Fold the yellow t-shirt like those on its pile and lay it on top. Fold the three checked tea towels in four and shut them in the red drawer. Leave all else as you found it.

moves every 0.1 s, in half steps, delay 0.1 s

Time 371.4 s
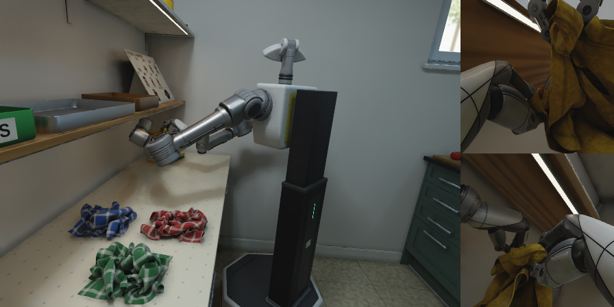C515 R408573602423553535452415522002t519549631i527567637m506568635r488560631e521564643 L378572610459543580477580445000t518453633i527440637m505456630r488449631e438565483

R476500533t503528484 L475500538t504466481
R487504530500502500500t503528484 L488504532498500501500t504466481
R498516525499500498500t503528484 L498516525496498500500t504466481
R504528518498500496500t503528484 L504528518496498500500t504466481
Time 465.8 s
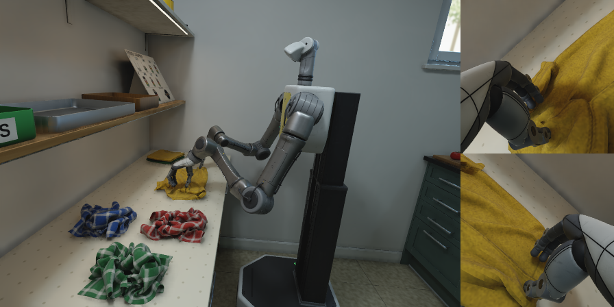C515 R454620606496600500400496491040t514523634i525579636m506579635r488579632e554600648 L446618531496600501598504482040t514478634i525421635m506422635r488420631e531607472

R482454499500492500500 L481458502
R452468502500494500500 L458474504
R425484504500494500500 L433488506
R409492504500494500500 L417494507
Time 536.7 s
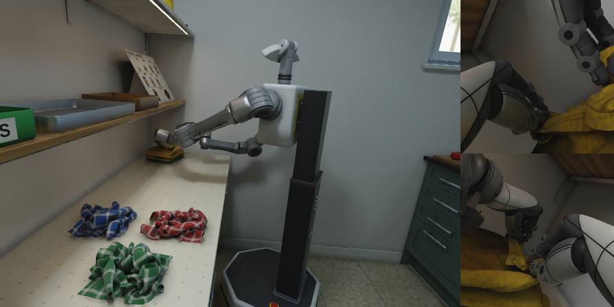C515 R416603660448583520432446549000t519551632i524562636m506559636r489552631e543598657 L385603668467576556511562422000t518454633i525442636m504447634r489449631e450563549

R506510513493502485500t503529483 L506508513489498496500t504466481
R507510510494502487500t503529483 L508508512489498496500t504466481
R506508508493502490500t503529483 L509506509490498498500t504466481
R505504506495502494500t503529483i496474488 L507504506492498497500t504466481
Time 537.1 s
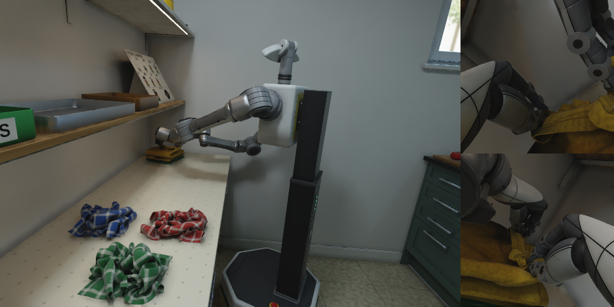C515 R417606662456589515427455552000t519551632i524562636m506559636r489552631e541597659 L385606672469582549514555418000t518454633i525442636m504447634r489449631e450558555

R504502505498502495500t503529483 L505502502495498498500t504466481
Rt503529483 Lt504466481
R502500499t503529483 Lt504466481
Rt503529483 Lt504466481
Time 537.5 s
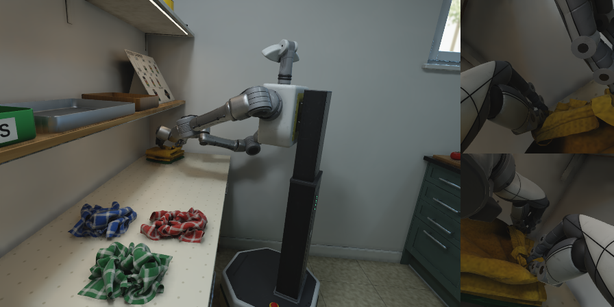C515 R418608664460591513426460554000t519551632i526561636m506559636r489552631e541596659 L385608673470584545516551416000t518454633i525442636m504447634r489449631e451555558

Rt503529483 L507496497t504466481
Rt503529483i494475488 Lt504466481
Rt502520490i496482492m500491495r500504500 Lt503475487i497517492m502505496r500496500
Rt498498499i497497497m500503498r500512501 Lt499497497i499501497m502493500r500488501
Rt496481502i499509499m500511499r500514500 Lt497514501i500488499m502483501r500485500
Rt496477503i498510499m501512499r500516500 Lt497518501i500487499m501482501r500483501
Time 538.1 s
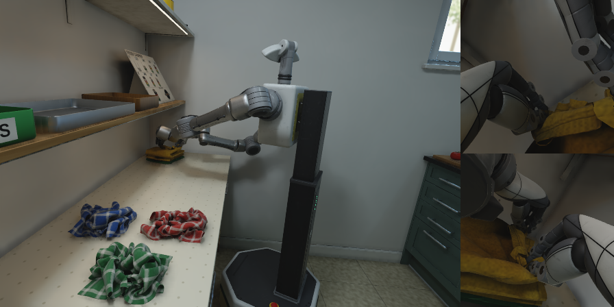C515 R418608664460591513426460554000t519551631i526562636m506561636r489556632e541596659 L385608673470584545516551416000t518453633i525441636m506445634r489444632e451555558

Rt496477503i499510500m501511500r500509499 Lt497519502i500487501m501487501r500491499
Rt498491501i499505500m500504500r500506500 Lt499508501i500495501m500496501r500495500
Rt500499500i500501500 Lt500502500
Rm500498500 Lt500499500i500501500m500501500
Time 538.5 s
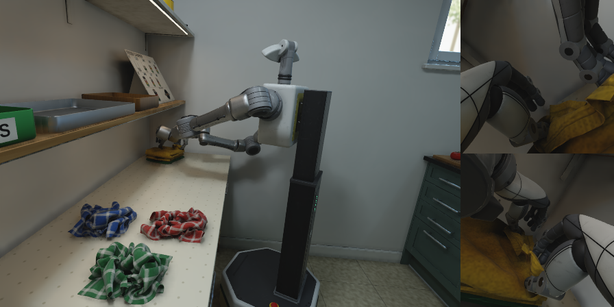C515 R418608664460591513426460554030t515527634i524573635m507573635r489571631e541596659 L385608673470584545516551416028t515472634i525427636m507427635r489429631e451555558

Lt500499500i500501500r500499500
Rt500501500i500499500m500499500
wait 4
L508496494
hold
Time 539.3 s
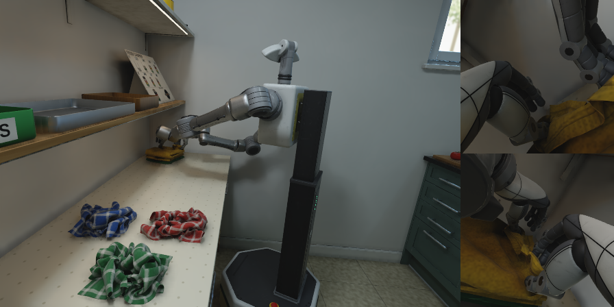C515 R418608664460591513426460554026t515530634i525571635m506572635r489572631e541596659 L385608673470584545516551416026t515470634i525428636m507428635r489428632e451555558

hold
hold
R503484501 L508484499505502502500
R505468502 L510470502511504504500
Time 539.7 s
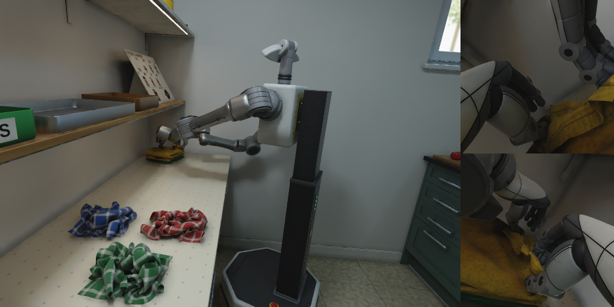C515 R418608664460591513426460554026t515530634i525571635m506572635r489572631e541596659 L386607673469584545516551416026t515470634i525428636m507428635r489428632e451556557

R504462500502498499500 L508464499516504506500
R504466500501496497500e488484521 L507466490517502508500
R504474498499494494500e488482521 L501472469512498508500
R503484497499492492500 L496478447509496505500
